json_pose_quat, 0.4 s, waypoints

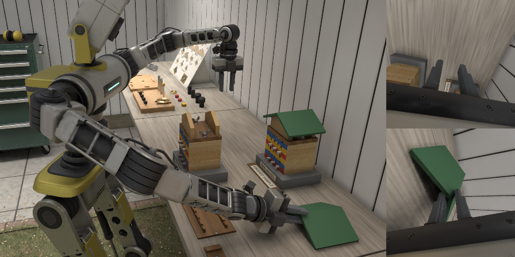R 673 -86 47, 83 45 -32, 28 15 95, 18. L 390 410 233, 0 0 -100, 89 46 0, 30. Base. Camera 559 -944 666, -20 89 -41, 97 22 1
{"right": {"position": [0.673, -0.086, 0.047], "rotation": [0.300, 0.418, 0.698, 0.498], "gripper": 0.018}, "left": {"position": [0.390, 0.410, 0.233], "rotation": [0.000, 0.518, 0.855, 0.001], "gripper": 0.030}, "base": [0.000, 0.000, 0.000]}

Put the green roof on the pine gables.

{"right": {"position": [0.673, -0.086, 0.062], "rotation": [0.325, 0.398, 0.661, 0.546], "gripper": 0.000}, "left": {"position": [0.391, 0.410, 0.233]}}
